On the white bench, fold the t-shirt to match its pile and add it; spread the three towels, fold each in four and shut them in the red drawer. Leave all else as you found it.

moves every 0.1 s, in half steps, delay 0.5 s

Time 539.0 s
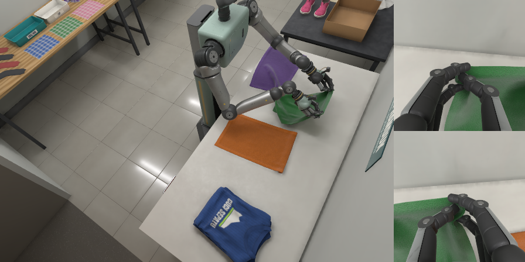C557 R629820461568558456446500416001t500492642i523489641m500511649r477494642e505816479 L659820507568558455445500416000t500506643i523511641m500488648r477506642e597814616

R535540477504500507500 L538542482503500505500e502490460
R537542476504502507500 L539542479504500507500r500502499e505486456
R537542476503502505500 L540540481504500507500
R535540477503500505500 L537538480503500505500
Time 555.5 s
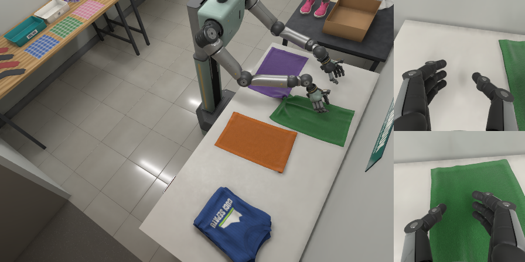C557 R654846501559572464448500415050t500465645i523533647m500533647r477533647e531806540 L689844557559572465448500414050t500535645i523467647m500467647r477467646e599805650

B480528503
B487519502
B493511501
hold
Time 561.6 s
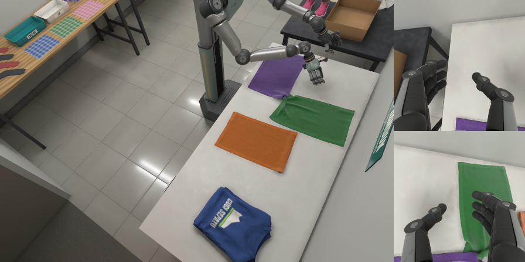C557 R645822531545577455459473413050t500465645i523533647m500533647r477533647e529787559 L686820598564575483444530422050t500535645i523467647m500467647r477467646e608784688

R437508515483494522500 L452508541529506494500
R436508518482492525500 L450508542531506493500
R434508519482492525500 L448510541531506493500
R435508520482492525500 L446512542533508492500
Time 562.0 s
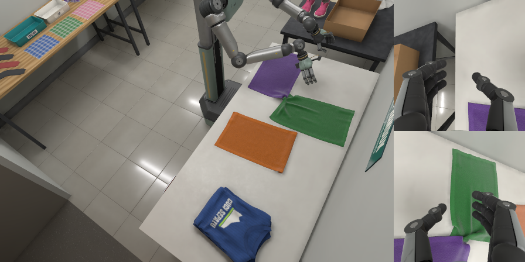C557 R632823534536577447468457415050t500465645i523533647m500533647r477533647e522787554 L676822606566575495443547433050t500535645i523467647m500467647r477467646e609784695

R436510522481492523500 L445512540534508494500
R436510522481492523500 L447512539532508495500e495506503
R435510523488488523500 L444512539526512501500
R434510526496484521500e458518504 L442512540520516506500
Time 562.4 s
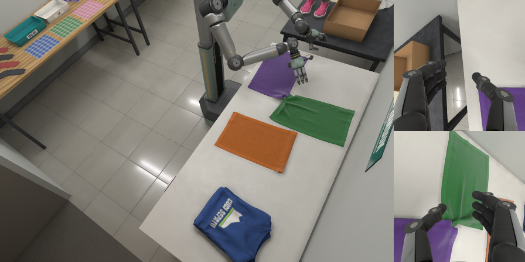C557 R620825536527575440480443420050t500465645i523533647m500533647r477533647e516786548 L667824614570571507443562446050t500535645i523467647m500467647r477467646e610783700

R436510525506478517500 L442510540513522513500
R436512525512474516500 L443512541508526521500
R435514523515472514500 L443514541506528525500
R436514522515470514500 L446514538505528523500
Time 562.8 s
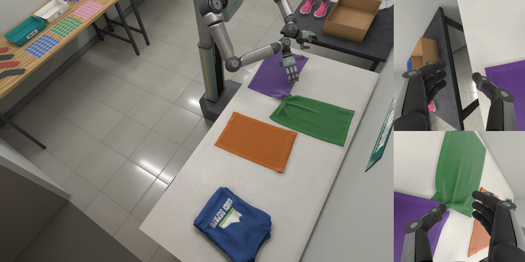C557 R606828541519570431496431428050t500465645i523533647m500533647r477533647e512784544 L656827623574565518443575466050t500535645i523467647m500467647r477467646e610783703

R438514521515472514500 L447514537503526521500
R439516523515472514500 L447516537505526523500
R443516522513472513500 L449516535506526522500
R443516522512474512500 L450516533505526520500
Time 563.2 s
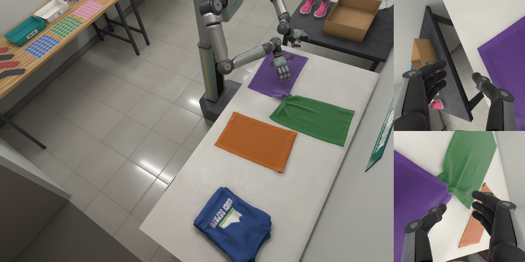C557 R591831547522578441521437425050t500465645i523533647m500533647r477533647e495790547 L642830632567573510428568486050t500535645i523467647m500467647r477467646e601789716

R445518521513474513500 L451516532504526519500
R446518523513474513500 L453516531504524519500
R451518523512476512500 L457516529504522519500
R454518521512478512500 L458516528504522519500e382524478
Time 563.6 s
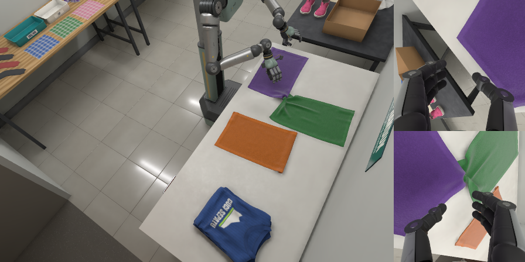C557 R578834552524586455543449426050t500465645i523533647m500533647r477533647e477797558 L631834640555584500416555505050t500535645i523467647m500467647r477467646e584796728

R454518521512478512500 L459516525505522516500e385518469
R457516521511480510500 L461514524504520514500e399510465
R460516519508480509500 L465514523504518514500e411504460
R465514519508482509500 L466514521504518514500e420500457
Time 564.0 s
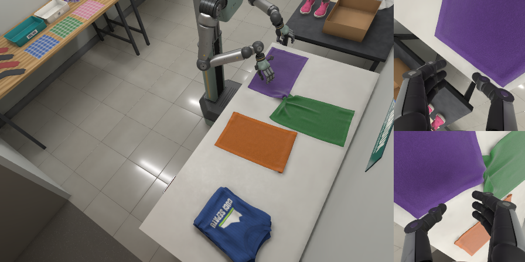C557 R568838557524592467559460430050t500465645i523533647m500533647r477533647e465803580 L622838646543590495412543520050t500535645i523467647m500467647r477467646e561802731

R466514518508484509500 L467512520503518512500
R466512518508484509500 L469512519504516511500
R471510518507484508500 L473512517504514511500
R474510516507488508500 L476510514503512510500
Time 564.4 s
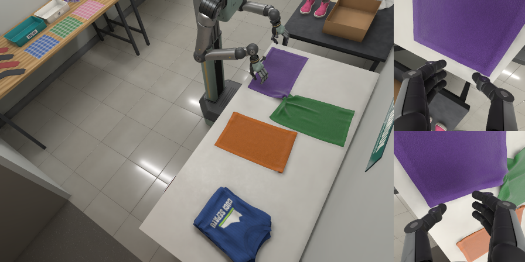C557 R557842562520596480574472439050t500465645i523533647m500533647r477533647e463804602 L612842652528596491412530536050t500535645i523467647m500467647r477467646e537804723

R486506508505494504500 L486506508
R495502503 L495502503501502502500
hold
hold
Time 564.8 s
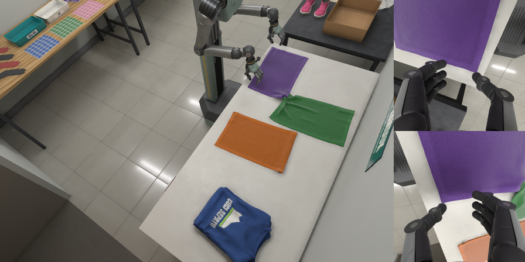C557 R551845566516598489583480447050t500465645i523533647m500533647r477533647e464803617 L605845656518598491415520548050t500535645i523467647m500467647r477467646e523803713

L498498501
hold
R498502501 L498502501
R500510500501500502500 L500510500501500502500
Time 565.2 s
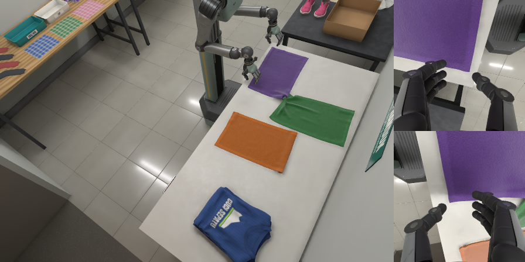C557 R549846567515598491584483449050t500465645i523533647m500533647r477533647e466803620 L603846657515598491416517551050t500535645i523467647m500467647r477467646e521803711

R500518500502500503500 L500518500502500503500
R502524499502500503500 L500522500502500503500
R502526499502500503500 L500526500502500503500
R500526500502500503500 L500528500503500505500
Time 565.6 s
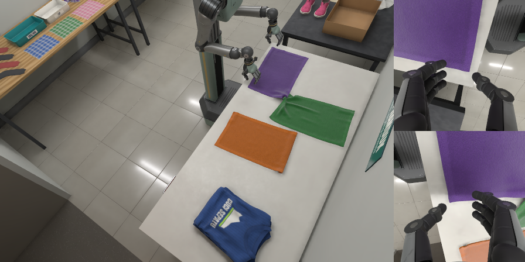C557 R549847567515599491584483449050t500465645i523533647m500533647r477533647e466803620 L603847657515599491416517551050t500535645i523467647m500467647r477467646e521803711

R500528500503500505500 L500530500503500505500
R500528500503500505500 L499526498502500503500
R500524500502500503500 L498524501502500503500
R498520501502498503500 L498520501502500503500
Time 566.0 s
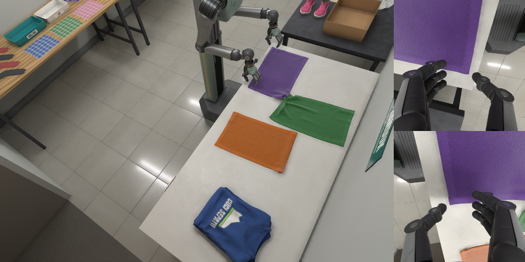C557 R549852567512599493585486449050t500465645i523533647m500533647r477533647e466803618 L603852657512599493415514551050t500535645i523467647m500467647r477467646e523803711

R498512501 L498514501
R500504500500500500500
hold
hold
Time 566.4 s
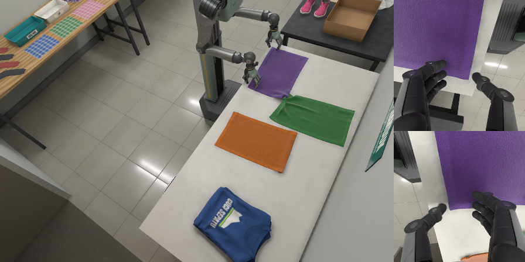C557 R549858567508600495585490449050t500465645i523533647m500533647r477533647e467804615 L603858657508600495415510551050t500535645i523467647m500467647r477467646e525804712

hold
R498500501
R498502501 L500500500
R498504501 L500502500
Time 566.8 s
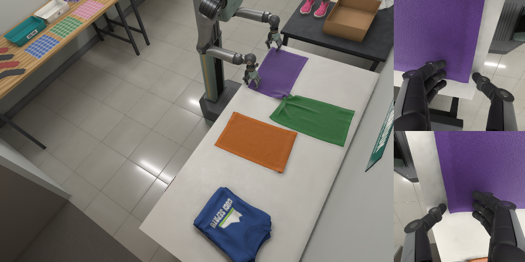C557 R549860566508600495586491449050t500465645i523533647m500533647r477533647e468804615 L603860657508600495414509551050t500535645i523467647m500467647r477467646e526804712

R498504501
R498504501 L498500501
L498500501
R498502501 L498502501
R500504500
hold
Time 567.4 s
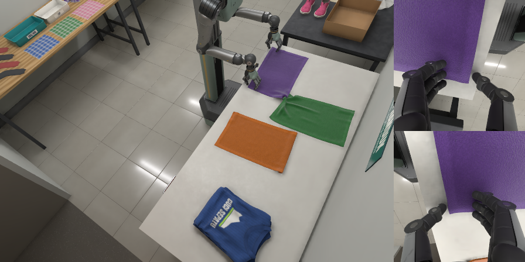C557 R549860566508600495586491449050t500465645i523533647m500533647r477533647e468804614 L603860657508600495415509551050t500535645i523467647m500467647r477467646e527804712

hold
Rt500501501i500498500m500498500r500498500 Lt500498500i500502500m500502500r500502500
R502504499t500504500i500495500m500495500r500495500 L502500499t500495500i500505500m500505500r500505500
R503504498r500495500 L503500498t500495500i500505500m500505500
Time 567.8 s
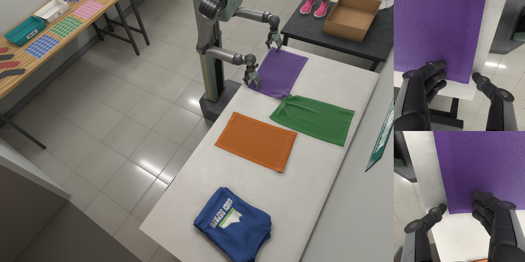C557 R549861566507600495586491449050t500465645i523533647m500533647r477533647e468804614 L603860657508600495415509551050t500535645i523467647m500467647r477467646e527804712

R505502497t500505500i500495500m500495500r500495500 L505500497t500495500i500505500m500505500r500505500
R507502496t500505500i500495500m500495500r500495500 L504498495t500495500i500505500m500505500r500505500
R507502496t500505500i500495500m500495500r500495500 L504500495t500495500i500505500m500505500r500505500
R505502497t500505500i500495500m500495500r500495500 L505502497t500495500i500505500m500505500r500505500
R505502497i500495500m500495500r500495500 L506500499t500495500i500505500m500505500r500505500
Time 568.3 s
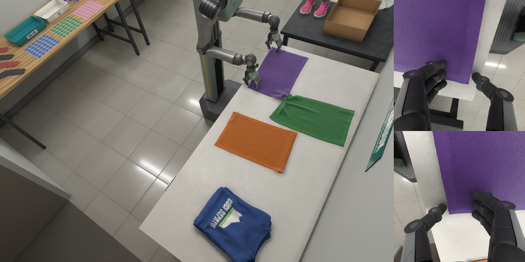C557 R550861566507600496586492449048t500465645i523530647m500531647r477531647e468805614 L603860657508600495415509551046t500533645i523469647m500469647r477469647e527804712

R507502496t500505500i500495500m500495500r500495500 L505500497t500495500i500505500m500505500r500505500
R507502496t500505500i500495500m500495500r500495500 L507500496t500495500i500505500m500505500r500505500
R505502497i500495500m500495500r500495500 L505502497t500495500i500505500m500505500r500505500
R505502497t500505500i500495500m500495500r500495500 L505502497t500495500i500505500m500505500r500505500
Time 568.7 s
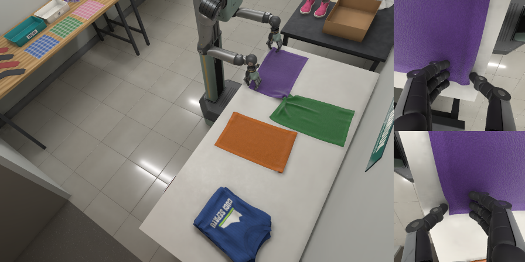C557 R551861566507600496586492449038t500469645i523524647m500525647r477525647e470805613 L605861656508600495415509551034t500527645i523476647m500476647r477476647e528805711

R505504497i500495500m500495500r500495500 L505502497t500495500i500505500m500505500r500505500
R505502497t500504500i500495500m500495500r500495500 L505502497t500495500i500505500m500505500r500505500
R505502497t500504500i500495500m500495500r500495500 L505500497t500495500i500505500m500505500r500505500
Rt500504500i500495500m500495500r500495500 Lt500495500i500505500m500506500r500505500
